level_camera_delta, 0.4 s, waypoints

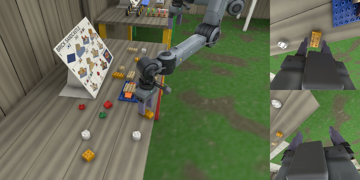R 261 491 1322, 0 100 0, 66 0 75, 94. L 47 617 655, 0 100 0, 62 0 78, 48. Base. Camera 660, 0 62 79, 100 0 0

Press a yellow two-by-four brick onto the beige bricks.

R500500500 L501515500500499500500 B500500500
